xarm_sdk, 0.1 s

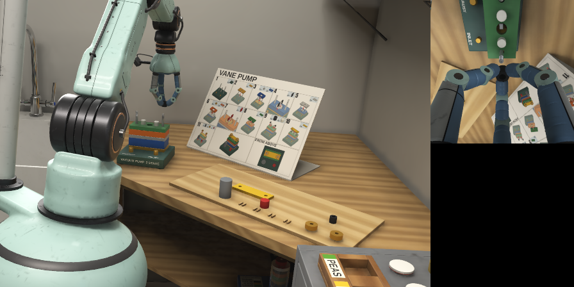R 493 295 192, 0 0 -100, 100 -2 0, 11, tips 0 -12 146, 11 7 146, -13 7 146. Base. Camera -626 -762 558, 76 57 -31, 62 -78 7
arm.set_servo_cartesian([492.7, 294.9, 192.4, 179.8, 0.2, 88.7])
arm.set_gripper_position(65)
arm.move_thumb(0.0, -12.3, 146.1)
arm.move_index(11.1, 7.1, 146.1)
arm.move_middle(-13.1, 7.2, 146.4)
base.move(0.0, 0.0, 0.0)

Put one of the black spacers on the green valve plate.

arm.set_servo_cartesian([491.8, 294.9, 183.2, 179.8, 0.2, 88.7])
arm.set_gripper_position(0)
arm.move_thumb(0.0, 3.0, 138.0)
arm.move_index(-7.7, -2.9, 134.1)
arm.move_middle(8.2, -5.4, 132.5)
base.move(0.1, 0.0, 0.0)
